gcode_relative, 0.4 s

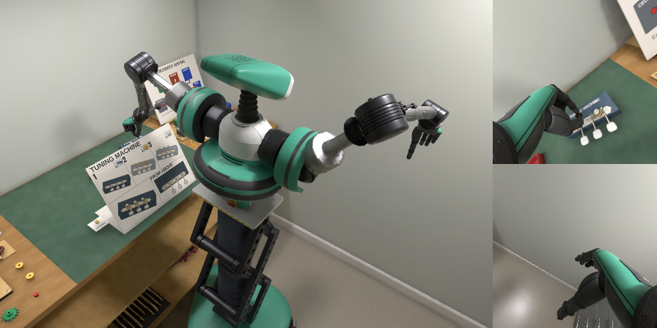R 391 -450 418, 0 0 -100, 100 0 0, 96, tips 15 -12 123, 21 106 124, 4 106 125, -13 107 122, -28 104 102. L 102 767 87, -2 6 -100, 0 -100 -6, 2, tips 17 -36 125, 16 -61 126, 7 -45 63, -10 -43 56, -22 -42 51. Base. Camera -755 -535 1092, 64 45 -62, 60 -80 5

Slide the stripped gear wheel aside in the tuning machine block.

T2 G91 G1 X-12.2 Y6.9 Z-0.7 A0.0 B0.0 C1.8 S0.0
